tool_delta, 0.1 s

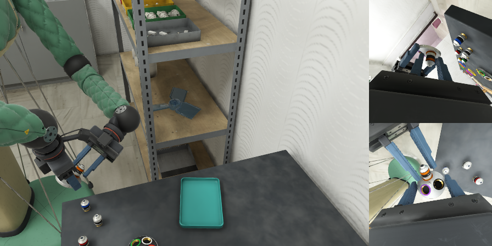R -317 608 541, 5 98 21, 65 13 -75, 70. L -294 609 570, -51 20 -83, 78 51 -36, 33. Camera 717, 0 62 79, 100 0 0

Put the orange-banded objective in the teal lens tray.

R500500500500500500490 L500500499500486500500
